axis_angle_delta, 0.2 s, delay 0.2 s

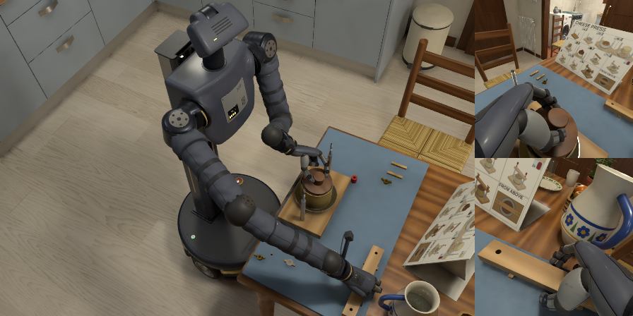R 738 -189 799, -3 31 -95, 100 8 0, 54, tips 15 12 124, 23 81 125, 6 81 125, -10 40 66, -21 39 59. L 449 8 939, 58 -32 -75, -50 -87 -1, 33, tips 16 -23 124, 24 -70 125, 6 -71 125, -10 -43 56, -22 -42 51. Base. Camera 842 -858 2295, -40 46 -79, 81 57 -8

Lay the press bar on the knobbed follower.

right position: -0.1 -0.1 0.0; thumb: 0.0 0.0 0.0; index: 0.0 0.0 0.0; middle: 0.0 0.0 0.0; ring: 0.0 0.0 0.1; little: 0.0 0.0 0.0
left position: -0.2 0.1 -0.4; rotation: -0.51 -0.86 0.00 4.9; gripper: 1.8; thumb: 0.1 -2.7 -0.8; index: -0.1 1.4 -0.4; middle: 0.0 1.4 -0.5; ring: 0.0 0.0 0.0; little: 0.0 0.0 0.0
